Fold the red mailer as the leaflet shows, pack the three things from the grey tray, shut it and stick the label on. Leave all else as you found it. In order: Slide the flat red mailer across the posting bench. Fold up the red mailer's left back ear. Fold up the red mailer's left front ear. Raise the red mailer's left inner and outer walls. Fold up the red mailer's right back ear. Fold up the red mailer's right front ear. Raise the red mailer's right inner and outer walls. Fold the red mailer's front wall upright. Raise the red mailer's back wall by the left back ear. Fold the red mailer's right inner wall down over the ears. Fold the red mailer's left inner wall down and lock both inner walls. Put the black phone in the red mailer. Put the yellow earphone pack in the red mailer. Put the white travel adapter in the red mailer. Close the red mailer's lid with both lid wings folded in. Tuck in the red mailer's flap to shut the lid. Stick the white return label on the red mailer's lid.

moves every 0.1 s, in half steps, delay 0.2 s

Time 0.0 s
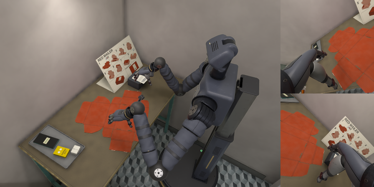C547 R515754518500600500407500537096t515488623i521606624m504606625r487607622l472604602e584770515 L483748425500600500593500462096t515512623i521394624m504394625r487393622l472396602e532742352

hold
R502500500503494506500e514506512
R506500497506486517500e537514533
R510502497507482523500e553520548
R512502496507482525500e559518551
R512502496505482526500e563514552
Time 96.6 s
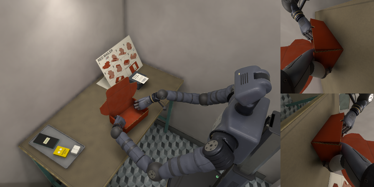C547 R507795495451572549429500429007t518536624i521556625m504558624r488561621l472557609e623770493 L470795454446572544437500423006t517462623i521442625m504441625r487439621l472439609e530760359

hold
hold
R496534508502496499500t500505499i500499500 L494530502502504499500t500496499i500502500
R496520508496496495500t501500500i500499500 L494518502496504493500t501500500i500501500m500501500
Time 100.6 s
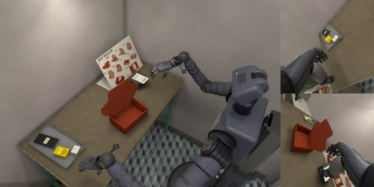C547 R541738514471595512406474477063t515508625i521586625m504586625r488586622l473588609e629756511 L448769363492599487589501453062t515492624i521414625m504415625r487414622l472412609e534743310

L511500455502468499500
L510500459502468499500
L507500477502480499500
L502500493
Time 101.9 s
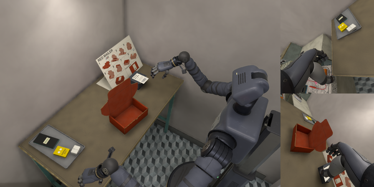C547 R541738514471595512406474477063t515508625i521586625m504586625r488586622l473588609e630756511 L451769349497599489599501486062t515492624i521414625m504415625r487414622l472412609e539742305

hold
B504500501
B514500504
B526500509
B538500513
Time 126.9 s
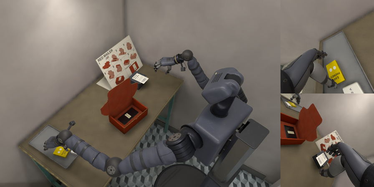C547 R547738528475595519403474504063t515508625i521586625m504586625r488586622l473588609e632756503 L389787404498600501597502474096t515511623i521395625m504395626r487394622l472396603e480743356

L501524502
L501518502
hold
hold
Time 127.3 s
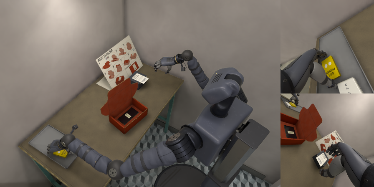C547 R547738528475595519403474504063t515508625i521586625m504586625r488586622l473588609e632756503 L390794404498600501596502474096t515511623i521395625m504394626r487394622l472396603e483746354

hold
hold
L500500500
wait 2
Lt500490502i500508501m500504500r500505500l500503502
L500500500
L500502500t500492501i500506500m500504500r500505500l500503502
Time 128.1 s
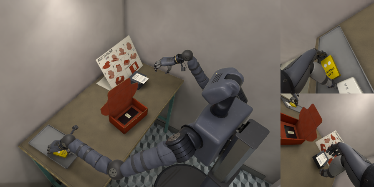C547 R547738528475595519403474504063t515508625i521586625m504586625r488586622l473588609e632756503 L390795404498600501597502474096t515511623i521395625m504394626r487394622l472396603e483747355

Lt500496500i500504500m500504500r500505500l500503502
Lt500497500i500505500m500504500r500505500l500504502
Lt500501500i500501500m500504500r500505500l500504502
Lm500505500r500505500
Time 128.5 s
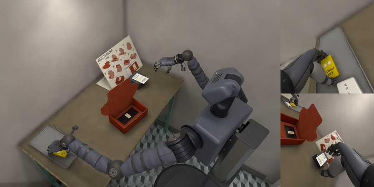C547 R547738528475595519403474504063t515508625i521586625m504586625r488586622l473588609e632756503 L390795404498600501597502474085t515502625i521404625m504400626r487401622l472400605e483747355

Lm500505500r500505500l500503501
Lm500505500r500505500l500504502
Lm500505500r500499500
Lm500505500l500507502
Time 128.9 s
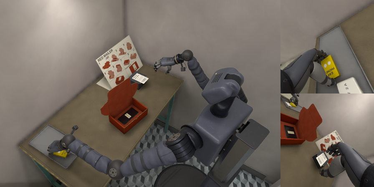C547 R547738528475595519403474504063t515508625i521586625m504586625r488586622l473588609e632756503 L390795404498600501597502474083t515503624i521405625m504405625r487406622l472405607e483747355

Lt500496501i500502501m499500500r500501500l500503501
Lt500491502i500505501m500501500r500501500
Lt500488502i499506501
Lm500503500r500502500
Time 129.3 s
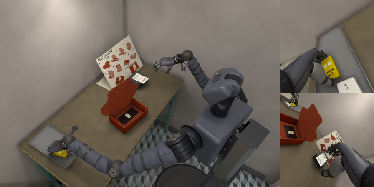C547 R547738528475595519403474504063t515508625i521586625m504586625r488586622l473588609e632756503 L390795404499600501597502474083t515504624i521405626m504408626r487406622l472411609e483747355

Lt499491501
L500502500
hold
L500504500i500504500
hold
L500504500
hold
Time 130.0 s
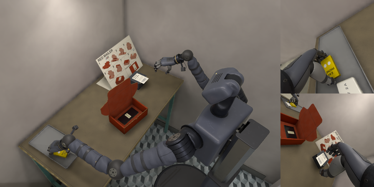C547 R547737528475595519403474504063t515508625i521586625m504586625r488586622l473588609e632756503 L390795404499600501597502474080t515502625i521407626m504407626r487407621l472410609e483747355

hold
L500496500
L500482500
L500450500
L503424501
L512422504e490476481
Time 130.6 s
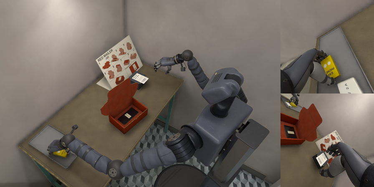C547 R547738528475595519403474504063t515508625i521586625m504586625r488586622l473588609e632756503 L390792404499600500597501474080t515502625i521407626m504407626r487407621l472410609e483746355

L524430511
L545436521502502499500
L568442530503504498500
L584452536503504498500
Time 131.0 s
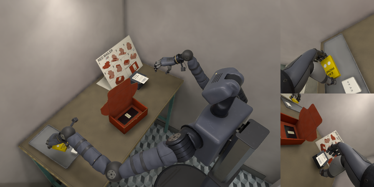C547 R547737528475595519403474504063t515508625i521586625m504586625r488586622l473588609e632756503 L394776406498600501596502474080t515502625i521407626m504407626r487407621l472410609e481742350

L590466539502504499500
L594484541499506498500
L596496540499508498500
L598502536499510498500
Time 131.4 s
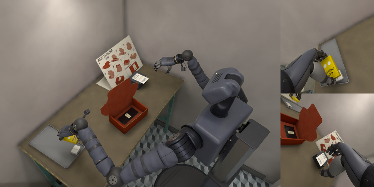C547 R547737528475595519403474504063t515508625i521586625m504586625r488586622l473588609e632756503 L413767414498600502596502471080t515502625i521407626m504407626r487407621l472410609e483743344

L600502535499512498500
L599500538497512499500
L598502543497512499500e506514508
L592502549498514501500
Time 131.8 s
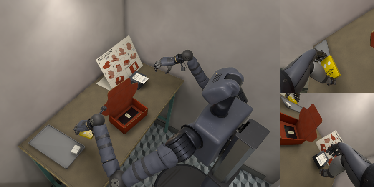C547 R547737528475595519403474504063t515508625i521586625m504586625r488586622l473588609e632756503 L434766421498600501593502464080t515502625i521407626m504407626r487407621l472410609e486747342

L587500555498514501500
L582500563499514498500
L580502570501512497500
L575504573500512500500m501504500r500502500
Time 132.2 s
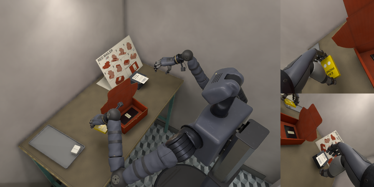C547 R547737528475595519403474504063t515508625i521586625m504586625r488586622l473588609e632756503 L455767433497600500589502454080t515502625i521407626m504407626r487407621l472410609e487751346

L573504574500514500500
L571504575501514497500
L571506575501512497500
L570508576502512499500
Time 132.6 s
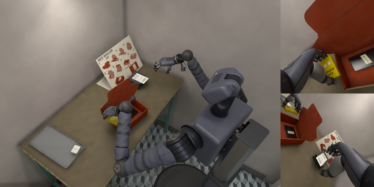C547 R547738528475595519403474504063t515508625i521586625m504586625r488586622l473588609e632756503 L471767449498600500584502446080t515502625i521407626m504407626r487407621l472410609e489756361

L569510579500512500500
L568514577500512500500e522504569
L567516576502512499500
L557518568502512499500
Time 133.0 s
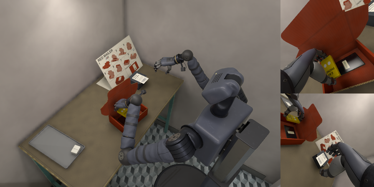C547 R547737528475595519403474504063t515508625i521586625m504586625r488586622l473588609e632756503 L485769464499600501579501439080t515502625i521407626m504407626r487407621l472410609e494759378

L544528555502510499500
L522550533t499492501i500505501m501503500
L504572514
L497574502
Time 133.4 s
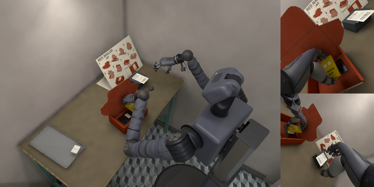C547 R547738528475595519403474504063t515508625i521586625m504586625r488586622l473588609e632756503 L498775480499600501573501432080t515502625i521407626m504407626r487407621l472410609e499760390

L498566497
L499548498
L500532500e501504490
L500516500
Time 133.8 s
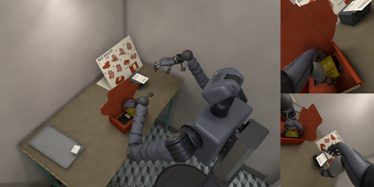C547 R547738528475595519403474504063t515508625i521586625m504586625r488586622l473588609e632756503 L498791481499600501573501432080t515502625i521407626m505407626r487408621l472410609e503765387

hold
hold
hold
L500500500
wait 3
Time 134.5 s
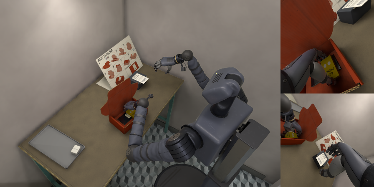C547 R547738528475595519403474504063t515508625i521586625m504586625r488586622l473588609e632756503 L498793481499600502574502432080t515502625i521408626m505407626r487408621l472410609e503766386

L500500500t501492501i500504500m499503500r500502501
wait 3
Lt500494501i500503501m500502500r500501500
L500502500t500498500i500501500m500501500r500500499
Lt500501500i500499500m500499500r500499500l500499500
L502502499498500501500t500502500i500498500m500497500r500497500l500498499
Lt500503500i500497500m500496500r500496501l500497499
L500500500
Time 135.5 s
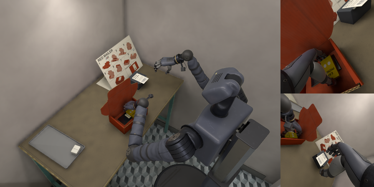C547 R547737528475595519403474504063t515508625i521586625m504586625r488586622l473588609e632756503 L498793481499600501573502432083t515504625i521406626m504407626r487407622l472409609e503766386

Lt500501500i500496500m500495500r500495500l499493497
Lt500499500l500494497
Lm500496500
Lt500499500m500497499
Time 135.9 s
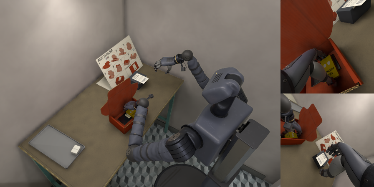C547 R547737528475595519403474504063t515508625i521586625m504586625r488586622l473588609e632756503 L498793481499600501573501432090t515506625i521402626m504402626r487401622l472406607e503766386

L500496500
L500494500m500498499
L498482501m500498500
L498452501
L501424497m500499500
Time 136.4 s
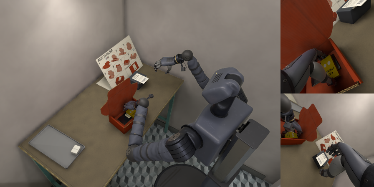C547 R547737528475595519403474504063t515508625i521586625m504586625r488586622l473588609e632756503 L498793481499600501573502432090t515505625i521401626m504399625r487400622l473405607e503766386

L504418492
L502428482500498500500m500501500l499494497
L487448458502494499500t500501500
L469468434502488499500i500499500e472494454
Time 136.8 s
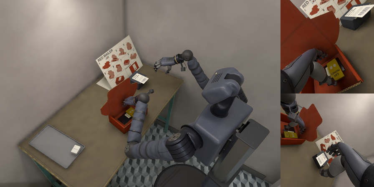C547 R547738528475595519403474504063t515508625i521586625m504586625r488586622l473588609e632756503 L498779480499600501574502432091t515505625i521401626m504398625r487400622l473405607e501762390

L451478419501486497500m500501500
L440484413501484497500
L434490414500482500500l499497499
L430496419500484500500t500501500
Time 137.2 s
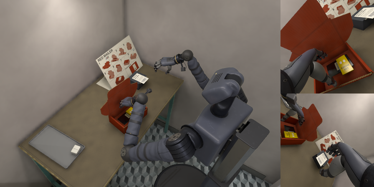C547 R547738528475595519403474504063t515508625i521586625m504586625r488586622l473588609e632756503 L492770468500600502579502438092t515506625i521400626m504399625r487400622l473403606e495761381

L423504426500484500500
L415514434498484501500
L413520438497484499500
L411524441497484499500e491480439
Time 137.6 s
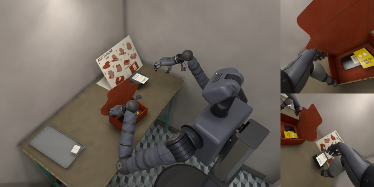C547 R547737528475595519403474504063t515508625i521586625m504586625r488586622l473588609e632756503 L476769450499600503586502449092t515507625i521400626m504399625r487400622l472400605e491759364

L411526446498486501500
L411528446498486501500
L413528445498486501500
L410524444498488501500
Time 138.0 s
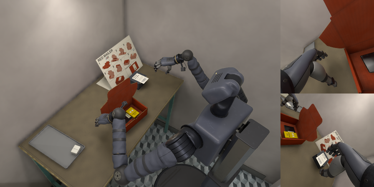C547 R547738528475595519403474504063t515508625i521586625m504586625r488586622l473588609e632756503 L456774436499600501591501459092t515507625i521400626m504399625r487400622l472400605e490755350

L409518443498490501500
L409512443499492503500
L411510441501492502500
L413506440501494502500
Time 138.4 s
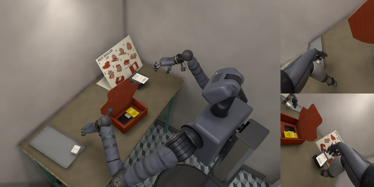C547 R547738528475595519403474504063t515508625i521586625m504586625r488586622l473588609e632756503 L436780424499600500595501468092t515507625i521400626m504399625r487400622l472400605e489752343

L418502444501496502500
L431502454
L463502474
L490498492
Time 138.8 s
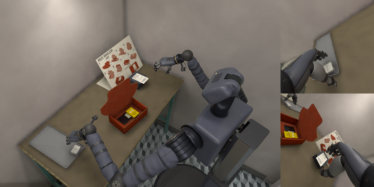C547 R547737528475595519403474504063t515508625i521586625m504586625r488586622l473588609e632756503 L417781411499600501596501472092t515507625i521400626m504399625r487400622l472400605e487748339

L500498500498498501500
hold
hold
L542510494498504489500e505494478
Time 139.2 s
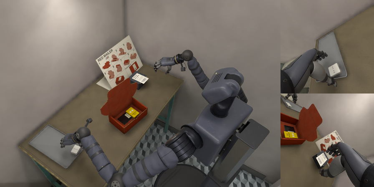C547 R547738528475595519403474504063t515508625i521586625m504586625r488586622l473588609e632756503 L412781408499600500596501472092t515507625i521400626m504399625r487400622l472400604e487747339

L576520488494506480500e510492465
L563522490494506480500
L533520495496504483500
L513522498
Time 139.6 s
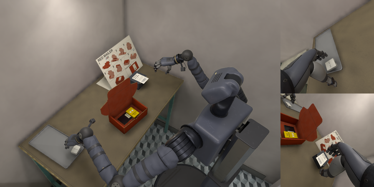C547 R547738528475595519403474504063t515508625i521586625m504586625r488586622l473588609e632756503 L418783407504600499596496471092t515507625i521400626m504399625r487400622l472400604e488746335

L503524501498502497500
L500516500
L500508500
L494508502
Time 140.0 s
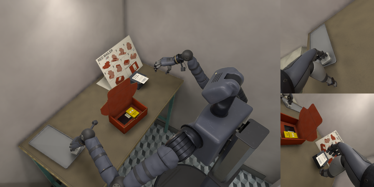C547 R547738528475595519403474504063t515508625i521586625m504586625r488586622l473588609e632756502 L425789406513599496594486469092t515507625i521400626m504399625r487400622l472400604e489747334

L488506503
L482506505
L478506507m500497501
L483506507m500496501
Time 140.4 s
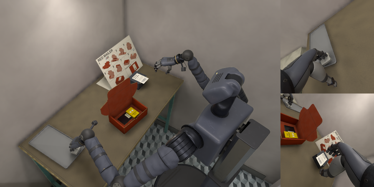C547 R547737528475595519403474504063t515508625i521586625m504586625r488586622l473588609e632756502 L424789406512599495594487468091t515507625i521400626m504402625r487400622l472400604e488747336

L488502503m500495501
L493490500m500494500
L493474500500500500500
L474470505503500508500m500499500
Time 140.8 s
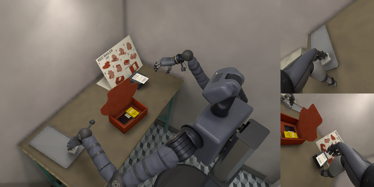C547 R547737528475595519403474504063t515508625i521586625m504586625r488586622l473588609e632756502 L420789407512599496594487468091t515507625i521400626m504402626r487400622l472400604e487747339

L457476507505500516500m500502500
L447482511508500519500
L449484510507500517500
L468490507503500512500
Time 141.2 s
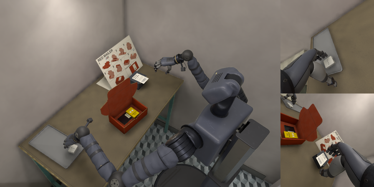C547 R547737528475595519403474504063t515508625i521586625m504586625r488586622l473588609e632756502 L415784408507600497595493468093t515507625i521400626m504398626r487400622l472400604e486746340

hold
hold
L502500499
hold
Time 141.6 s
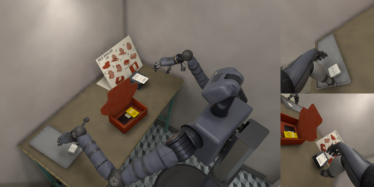C547 R547738528475595519403474504063t515508625i521586625m504586625r488586622l473588609e632756502 L407781410498600500595502468093t515507625i521400626m504399626r487400622l472400604e485746343

hold
hold
L501500497
hold
hold
